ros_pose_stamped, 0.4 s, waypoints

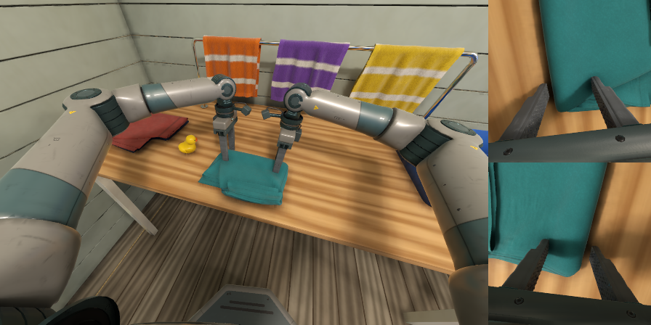R 599 -84 27, -8 9 -99, 98 -19 -10, 65. L 645 117 27, -12 -3 -99, -97 20 11, 67. Base. Head 5 45. Camera 137 7 487, 70 6 -71, 9 -100 0
right_pose: {position: {x: 0.5987, y: -0.0844, z: 0.0266}, orientation: {x: -0.771, y: -0.634, z: 0.003, w: 0.062}}
right_gripper: {position: 0.0647}
left_pose: {position: {x: 0.6453, y: 0.1166, z: 0.0272}, orientation: {x: 0.634, y: -0.771, z: -0.027, w: 0.054}}
left_gripper: {position: 0.0672}
base: {forward: 0.0000, left: 0.0000, turn_left: 0.000}
head: {pan: 0.088, tilt: 0.784}

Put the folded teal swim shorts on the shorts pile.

right_pose: {position: {x: 0.5986, y: -0.0837, z: 0.0185}, orientation: {x: -0.771, y: -0.634, z: 0.003, w: 0.062}}
left_pose: {position: {x: 0.6445, y: 0.1172, z: 0.0189}, orientation: {x: 0.634, y: -0.771, z: -0.027, w: 0.054}}
